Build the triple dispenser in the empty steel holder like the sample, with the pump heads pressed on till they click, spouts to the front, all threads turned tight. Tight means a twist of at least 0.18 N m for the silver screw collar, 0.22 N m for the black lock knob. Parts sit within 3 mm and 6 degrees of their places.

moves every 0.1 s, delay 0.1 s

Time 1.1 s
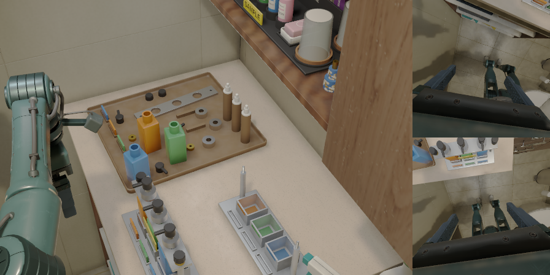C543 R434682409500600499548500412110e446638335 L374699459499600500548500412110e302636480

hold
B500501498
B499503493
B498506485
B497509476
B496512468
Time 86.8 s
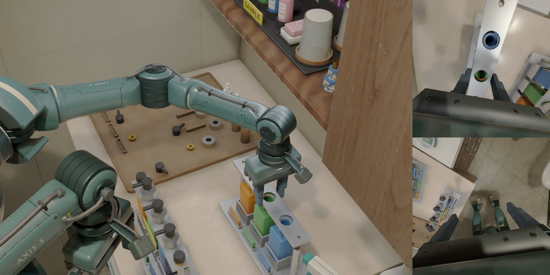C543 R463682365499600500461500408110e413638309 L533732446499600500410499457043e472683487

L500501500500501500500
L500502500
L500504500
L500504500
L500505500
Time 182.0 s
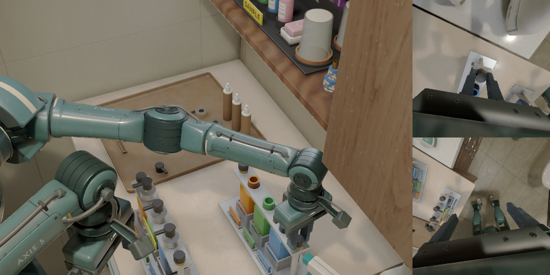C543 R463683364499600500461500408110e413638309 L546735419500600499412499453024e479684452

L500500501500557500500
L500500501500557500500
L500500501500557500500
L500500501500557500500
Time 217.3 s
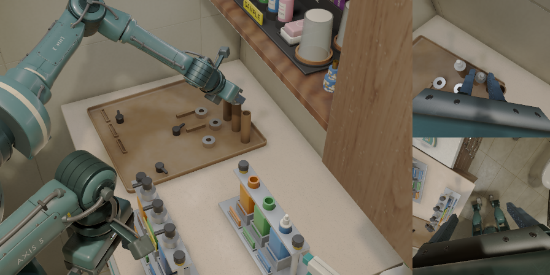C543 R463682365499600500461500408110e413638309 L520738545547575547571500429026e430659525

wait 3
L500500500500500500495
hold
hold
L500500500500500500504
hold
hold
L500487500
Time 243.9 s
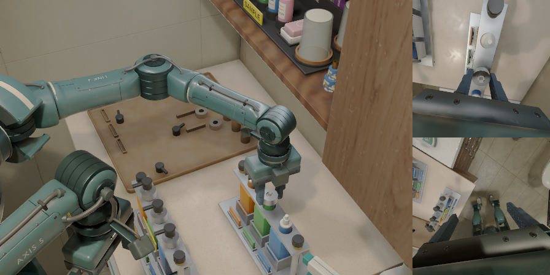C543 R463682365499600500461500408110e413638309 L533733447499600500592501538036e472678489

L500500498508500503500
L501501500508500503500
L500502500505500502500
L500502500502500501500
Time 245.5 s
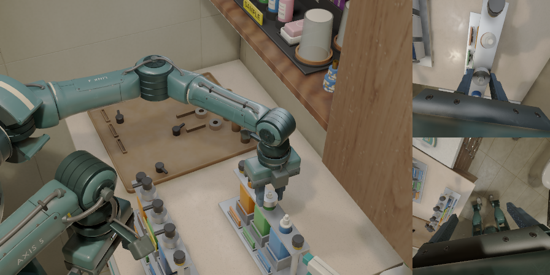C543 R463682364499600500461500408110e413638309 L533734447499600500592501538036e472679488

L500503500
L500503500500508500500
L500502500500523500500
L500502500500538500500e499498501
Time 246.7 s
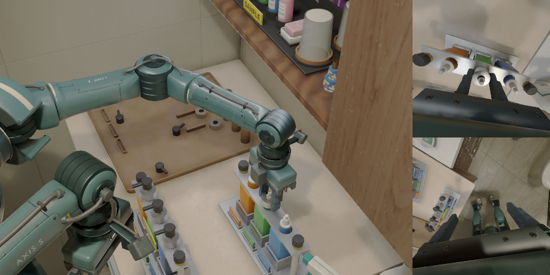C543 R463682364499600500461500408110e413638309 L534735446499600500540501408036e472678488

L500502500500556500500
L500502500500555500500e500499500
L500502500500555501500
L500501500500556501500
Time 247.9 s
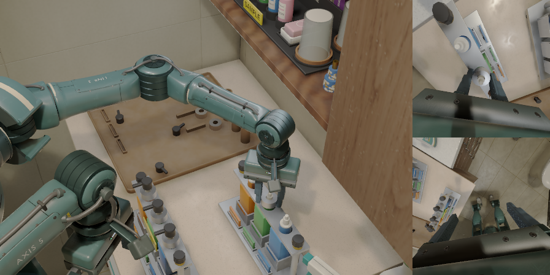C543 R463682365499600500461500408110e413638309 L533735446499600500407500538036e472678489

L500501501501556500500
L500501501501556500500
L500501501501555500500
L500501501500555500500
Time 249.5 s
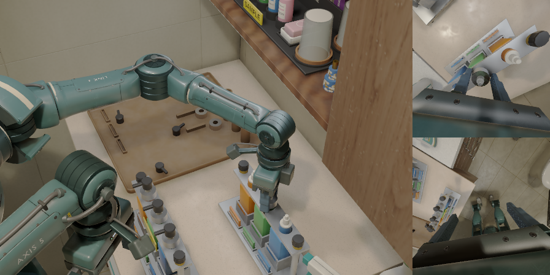C543 R463682365499600500461500408110e413638309 L533735447499600500542500591043e472678489

L500499500500484500500
L500500500500469500500
L500500500500457500500
L500500500500450499500e500499501
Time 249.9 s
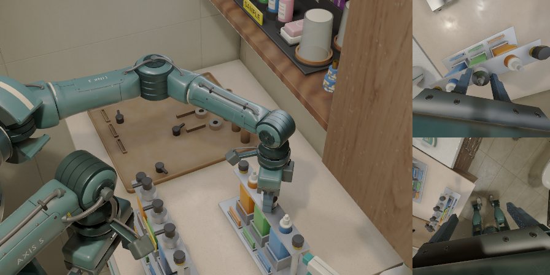C543 R463682365499600500461500408110e413638309 L533735446499600500513500599043e472678488

L500500500500446500500
L500500500500445500500
L500500500500445500500
L500500500501445500500e501498499
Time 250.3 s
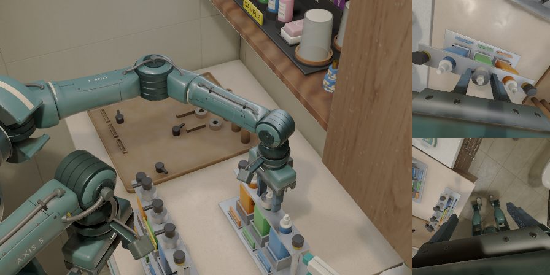C543 R463682365499600500461500408110e413638309 L533735446499600500441500581043e472678489

L500500500501445500500
L500499500500445500500
L500500500500446500500
L500500501500446500500e499499501
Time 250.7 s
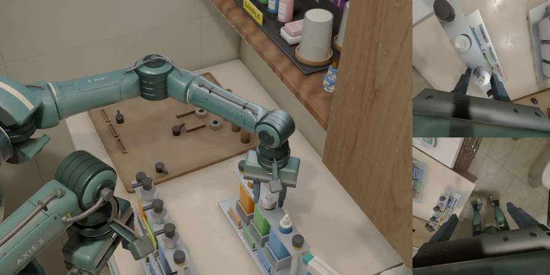C543 R463682364499600500461500408110e413638309 L533735446499600500401499515043e472678489

L500500500500446500500
L500500500500445500500
L500501500500445500500
L500500500500445500500e501497500
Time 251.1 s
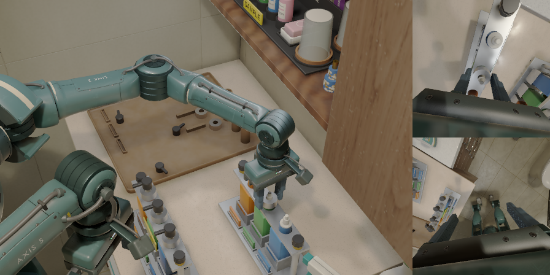C543 R463682365499600500461500408110e413637309 L533735447499600500419499441043e472678489

L499500500500446500500
L500499500500446500500
L500499500500445500500
L500500500500447500500
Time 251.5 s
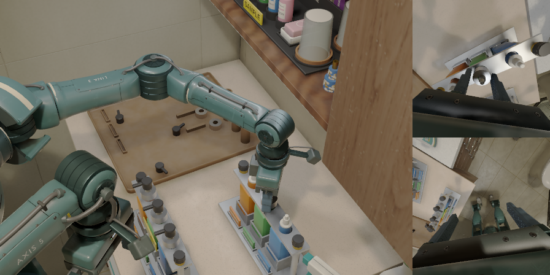C543 R463682364499600500461500408110e413638309 L533735447499600500484500401043e472678489

L500500500500460500500
L500500500500475500500
L500500500500489500500
hold
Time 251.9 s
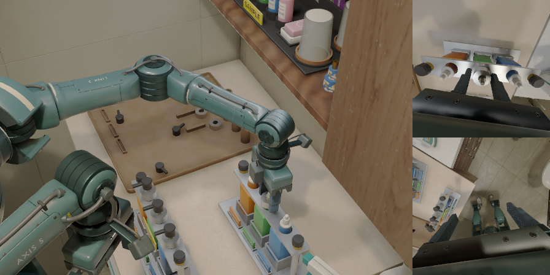C543 R463682365499600500461500408110e413638309 L533735447499600500534500406043e472679489

L500500500500500500500
L500500500500500500485
hold
hold
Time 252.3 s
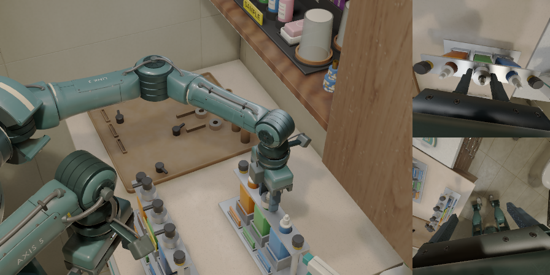C543 R463682365499600500461500408110e413638309 L533735446499600500535500406037e472679489

hold
L500500501500503500500
L500500501500515500500e499496501
L500500501500530500490
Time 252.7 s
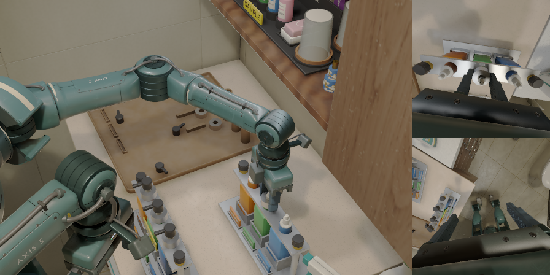C543 R463682364499600500461500408110e413638309 L533735446499600500531500405036e472679489

L500500501500543500500
L500500501500552500500
L500500501500554500500
L500500501500555500500
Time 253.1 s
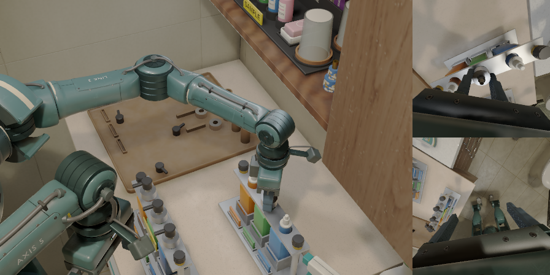C543 R463682364499600500461500408110e413637309 L533735446499600500469500405036e472678489

L500500501500554500500e501496500
L500500500500556500500
L500500500500555500500
L500500500500555500500
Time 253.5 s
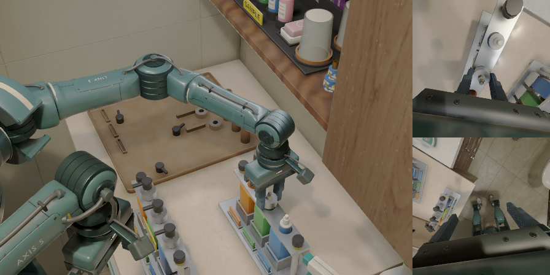C543 R463682364499600500461500408110e413638309 L533735446499600500411499454036e472678489

L500500500500555500500
L499500500500556501500
L499500500500555501500e501496499
L499500500500555500500
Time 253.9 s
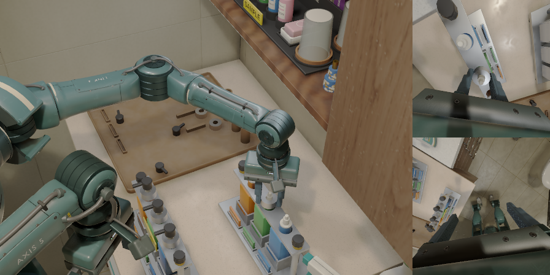C543 R463682365499600500461500408110e413638309 L533735446499600500405499531036e472679489

L499500501500554500500
L500500501500555501500
L500500501500555501500
L499500500500555500500
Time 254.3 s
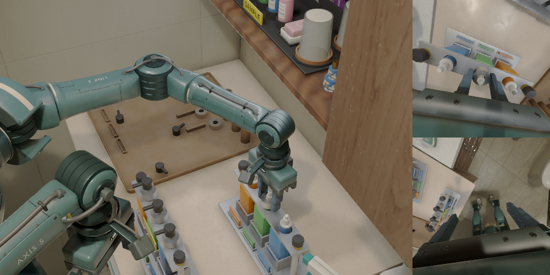C543 R463682364499600500461500408110e413638309 L534735446499600499454500589036e472678489

L499500500501555500500e501497499
L499500501501552500500
L500500501500540501500
L500500501500525501500
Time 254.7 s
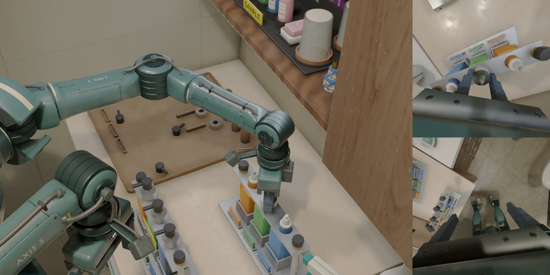C543 R463682364499600500461500408110e413638309 L533735446500600500527501596036e472678489

L500500501500512500500
L499500501
hold
hold
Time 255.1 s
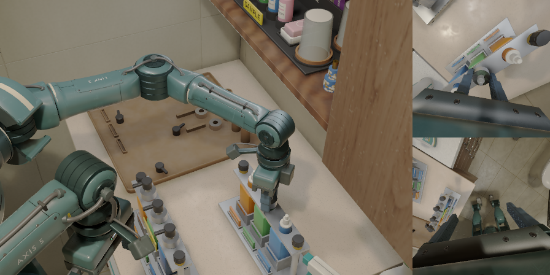C543 R463682364499600500461500408110e413638309 L533735446499600499542501591036e472678489

L499500501501499500510
L499500501501499500507
hold
hold
L501500500500492500500
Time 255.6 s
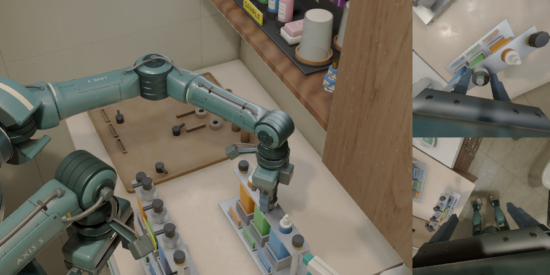C543 R463682365499600500461500408110e413638309 L533735447499600500541500591043e472678489

L501500500500477500500
L500500500500462500500
L499500499500452500500e500498500
L500500499500448500500
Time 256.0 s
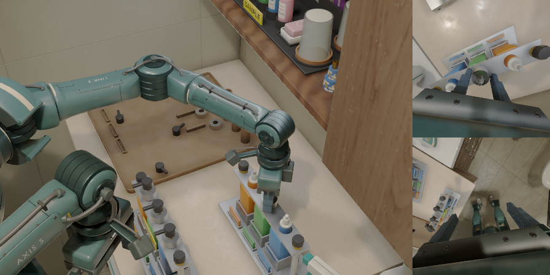C543 R463682365499600500461500408110e413638309 L533735447499600500513500599043e472678489

L500500500500446500500
L500501500500445500500
L500499500500445500500e499498501
L500500500500445500500
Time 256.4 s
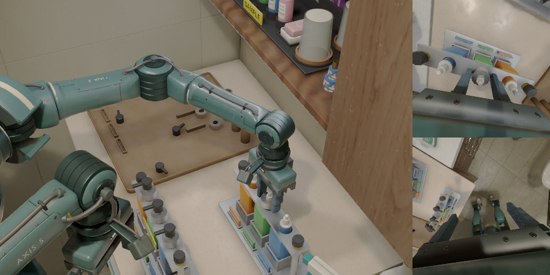C543 R463682365499600500461500408110e413638309 L533735446499600500441500581043e472679489

L500500500500445500500
L500501500500445500500
L500500500500445500500e501498500
L500499500500445500500
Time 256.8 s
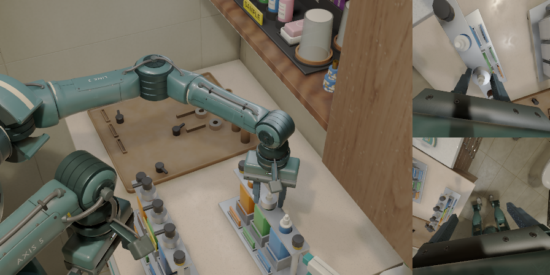C543 R463682365499600500461500408110e413637309 L533735446499600500401499515043e472679489

L500499500500446500500
L500499500500445500500
L500501500500445500500
L500500500500445500500e500500500
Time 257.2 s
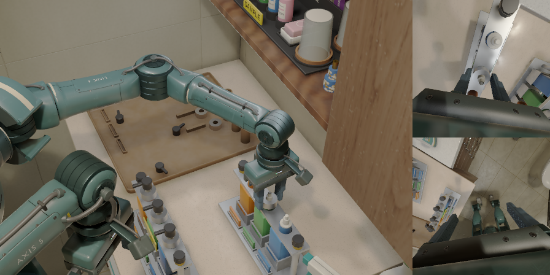C543 R463682364499600500461500408110e413638309 L533735446499600500419499441043e472678489

L500500500500446500500
L500500500500446500500
L500501500500445501500e500500499
L500500500500453500500
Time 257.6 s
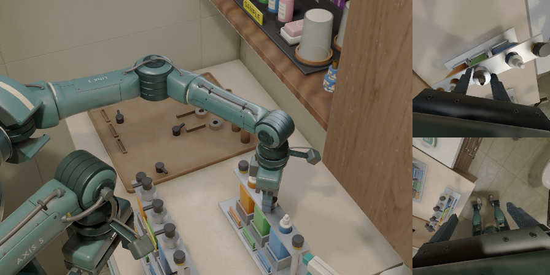C543 R463682365499600500461500408110e413638309 L533735446499600500484500401043e472679489

L500500499500468500500
L500500499500482500500
L500500500
hold
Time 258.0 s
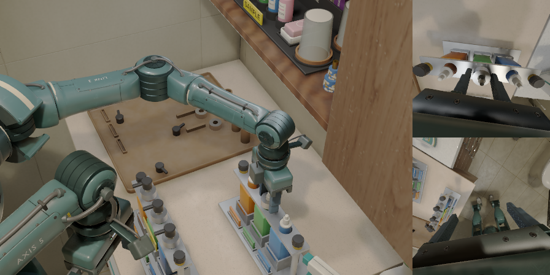C543 R463682365499600500461500408110e413638309 L533735446499600500534500406043e472679488

L500500500500500500500
L500500500500500500485
hold
hold
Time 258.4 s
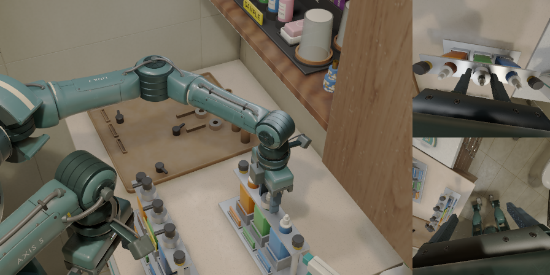C543 R463682365499600500461500408110e413638309 L533735446499600500535500406041e472679488

hold
L500500500500508500500
L500500500500523500500
L500500500500538500500
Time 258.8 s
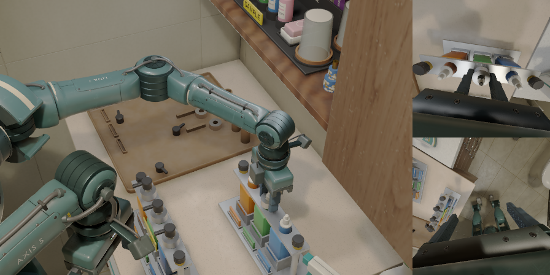C543 R463682364499600500461500408110e413638309 L533735446499600500532500405036e472679489

L500500500500548500500e501496500
L500500500500553500500
L500500500500554500500
L500500500500554500500
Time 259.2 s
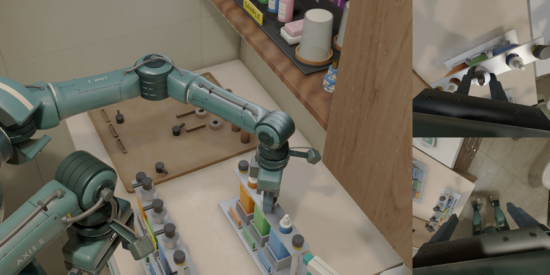C543 R463683364499600500461500408110e413639309 L533735446499600500469500405036e472678489

L500500500500554500500
L500500500500554501500e500498499
L500500500500554501500
L500500500500555500500
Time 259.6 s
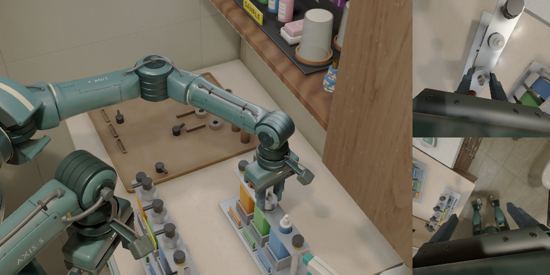C543 R463682365499600500461500408110e413638309 L533736446499600500412499453036e472679489

L499500500500555500500
L500500500500554501500
L500500500500554501500e502497498
L499500500500555501500
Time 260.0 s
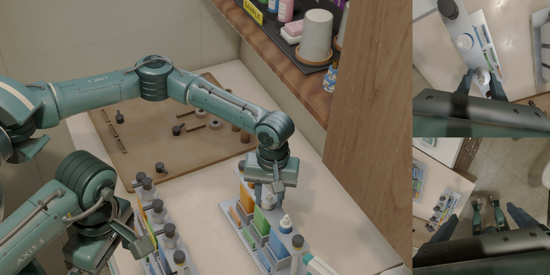C543 R463682365499600500461500408110e413638309 L533736446499600500404499528036e472679489

L499499500500554500500
L500499500500554501500
L500499500500555501500
L500499500500547500500e501497499
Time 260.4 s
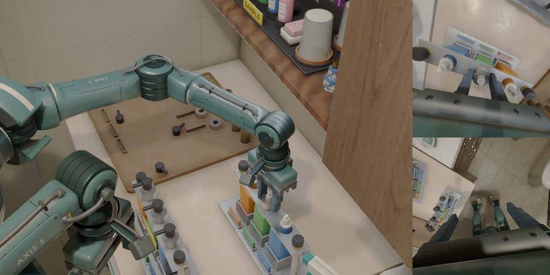C543 R463682364499600500461500408110e413638309 L533736446499600500451500587036e472679489

L499499500500532500500
L499499500500519500500
hold
hold
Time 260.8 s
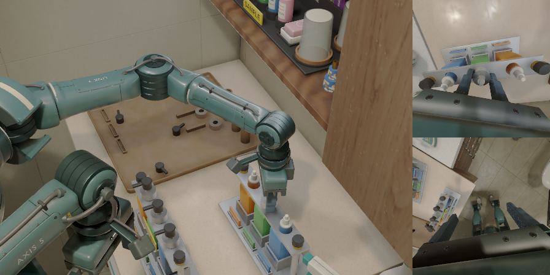C543 R463682365499600500461500408110e413638309 L533736446499600500498500600036e472678489

hold
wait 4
L500499500500507500500
L500499500500512500500
L500499500500512500500
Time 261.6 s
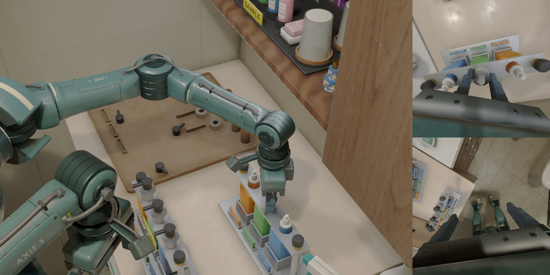C543 R463682365499600500461500408110e413638309 L533736446499600500500500600036e472678489

L500499500500509500500
L500499500500505500490
hold
hold
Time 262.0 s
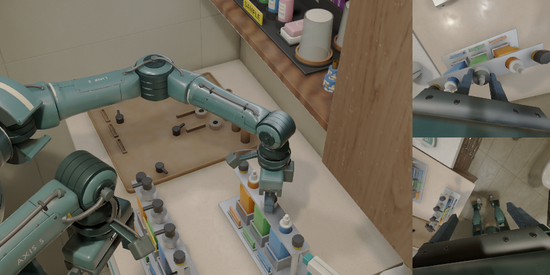C543 R463682364499600500461500408110e413638309 L533736446499600500514500599035e472678488

hold
hold
L500499500500502500510
L500499500500502500508
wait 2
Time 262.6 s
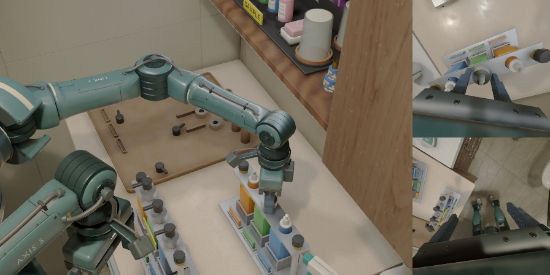C543 R463682365499600500461500408110e413638309 L533735446499600500516500599045e472678488

L501493501
L503481502
L510476510500498499500
L521484524500494499500
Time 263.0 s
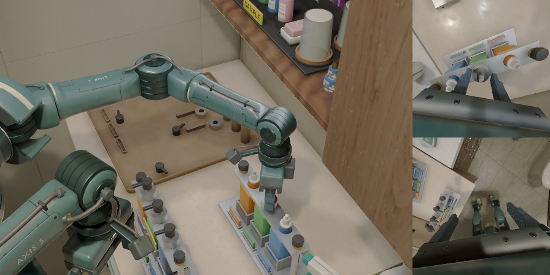C543 R463682365499600500461500408110e413638309 L534732447499600500516500599043e472677488

L519497539500490498508
L504508548500488497500
L490514554500486496500e478502540
L482516554500485496500
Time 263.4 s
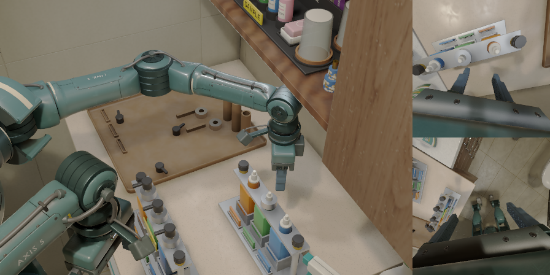C543 R463683364499600500461500408110e413638309 L540729460502600500504500600051e470676492

L480516552500485496500
L479517551501486496500
L479516551501486496500
L479516552501486496500
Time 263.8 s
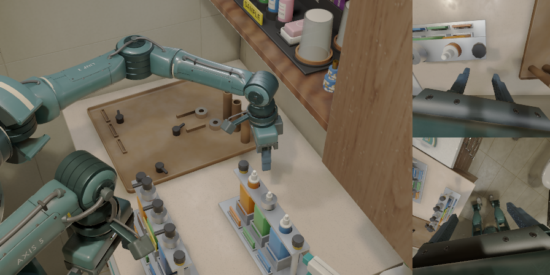C543 R463682364499600500461500408110e413638309 L532736482508600501483500599051e458677509

L479515552501486496500
L479516552502486497500
L479516551502486497500
L479516552502486496500
